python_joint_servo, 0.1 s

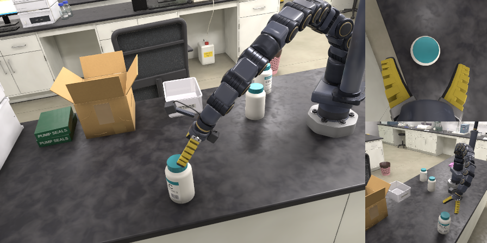R joints -50 20 -18 13 -16 16 -107, 265 538 178, 51 21 -83, 37 -93 -1, 77. Camera -95 979 644, 53 -65 -55, -81 -57 -11
arm.servo_j([-0.876, 0.347, -0.318, 0.227, -0.279, 0.281, -1.875])
arm.gripper.move(0.077)

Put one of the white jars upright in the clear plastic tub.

arm.servo_j([-0.861, 0.353, -0.327, 0.220, -0.303, 0.279, -1.860])
arm.gripper.move(0.076)
